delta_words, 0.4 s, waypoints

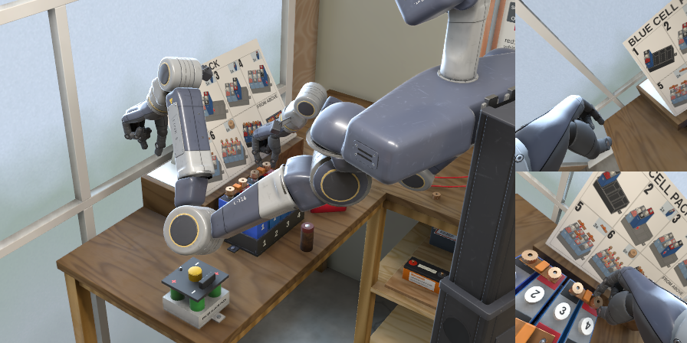R 33 941 1579, 0 100 0, -80 0 60, 1, tips 5 35 124, 24 58 126, 7 45 69, -10 42 61, -21 41 56. L -223 761 1344, 0 100 0, 78 0 -62, 14, tips 15 -26 125, 15 -67 125, 6 -44 74, -10 -40 66, -22 -39 59. Base. Camera 1085, 1 52 85, 100 -1 0

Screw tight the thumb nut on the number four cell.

R near 2 tipaway 0 open 5t497496500i505502500m500500499r500500500l500500500 L near 1t500500500i500500500m500500500r500500500l500500499 B500500500
